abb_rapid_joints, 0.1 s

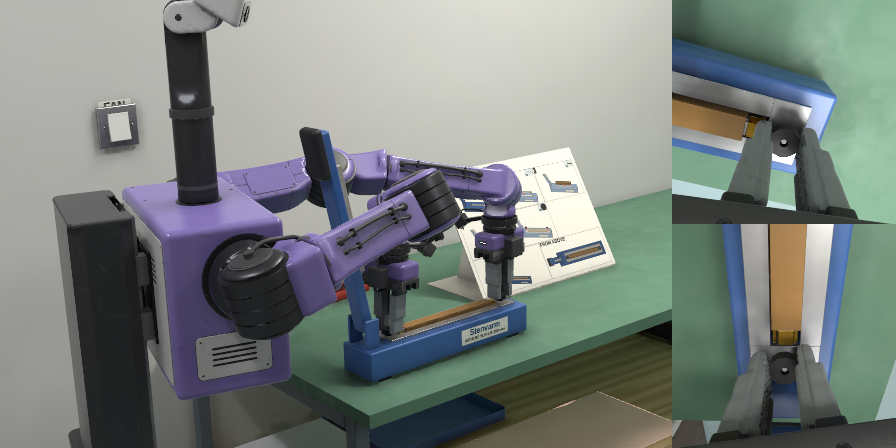R joints 106 -11 69 74 90 89 26, 416 142 84, -7 -2 -100, 44 -90 -1, 23. L joints 99 10 48 32 -22 -94 -28, 686 213 86, 0 0 -100, 94 34 0, 22. Torso joints 720. Base. Camera -284 -1479 736, 34 91 -25, 93 -36 -5
T_ROB_R: MoveAbsJ [105.9,-10.9,69.5,74.5,90.0,88.8,25.6], vmax, fine, tool0;
T_ROB_R: g_MoveTo 22.9;
T_ROB_L: MoveAbsJ [99.2,9.8,48.5,31.6,-22.2,-94.2,-27.5], vmax, fine, tool0;
T_ROB_L: g_MoveTo 22.2;
Set_torso [719.7];
Set_base [0.0,0.0,0.0];

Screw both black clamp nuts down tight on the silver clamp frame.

T_ROB_R: MoveAbsJ [105.7,-11.3,69.7,74.1,90.1,89.3,45.4], vmax, fine, tool0;
T_ROB_R: g_MoveTo 13.4;
T_ROB_L: MoveAbsJ [99.3,10.8,50.3,33.0,-24.3,-93.6,-46.6], vmax, fine, tool0;
T_ROB_L: g_MoveTo 13.2;
